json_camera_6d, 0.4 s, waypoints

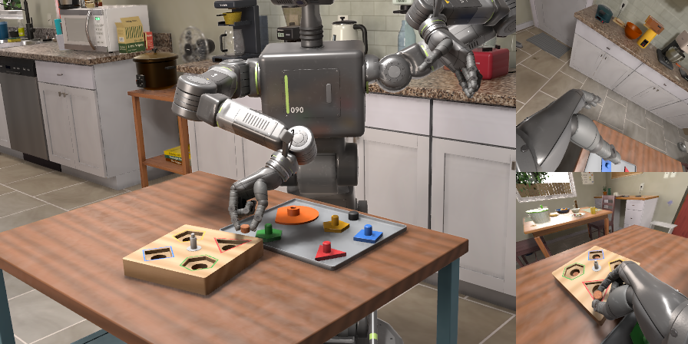R -28 112 1450, -9 92 -38, -99 -3 17, 8, tips 16 29 125, 15 61 126, 6 43 70, -10 41 61, -22 40 56. L 420 -210 1508, -39 74 -54, -92 -37 15, 96, tips 15 12 123, 21 -106 124, 4 -106 125, -13 -107 122, -28 -104 102. Base. Camera 595, -6 -96 -29
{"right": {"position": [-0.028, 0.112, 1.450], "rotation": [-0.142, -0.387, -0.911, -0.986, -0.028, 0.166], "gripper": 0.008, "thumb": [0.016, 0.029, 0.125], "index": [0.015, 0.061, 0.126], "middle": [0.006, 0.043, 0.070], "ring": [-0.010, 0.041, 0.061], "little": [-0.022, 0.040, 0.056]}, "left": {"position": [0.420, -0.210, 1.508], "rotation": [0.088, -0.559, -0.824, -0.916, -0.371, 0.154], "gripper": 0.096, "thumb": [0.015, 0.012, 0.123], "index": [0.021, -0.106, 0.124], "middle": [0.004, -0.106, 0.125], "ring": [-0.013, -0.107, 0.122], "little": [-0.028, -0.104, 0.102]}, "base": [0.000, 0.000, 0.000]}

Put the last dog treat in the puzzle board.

{"right": {"position": [-0.064, 0.119, 1.442], "rotation": [-0.077, -0.389, -0.918, -0.996, -0.006, 0.086], "gripper": 0.004, "thumb": [0.016, 0.032, 0.124], "index": [0.015, 0.058, 0.125], "middle": [0.006, 0.044, 0.070], "ring": [-0.010, 0.041, 0.062], "little": [-0.021, 0.039, 0.056]}, "left": {"position": [0.420, -0.210, 1.508], "rotation": [0.088, -0.558, -0.825, -0.916, -0.370, 0.153], "gripper": 0.096, "thumb": [0.015, 0.012, 0.123], "index": [0.021, -0.106, 0.124], "middle": [0.004, -0.106, 0.125], "ring": [-0.013, -0.107, 0.122], "little": [-0.028, -0.104, 0.102]}, "base": [0.001, 0.000, 0.000]}
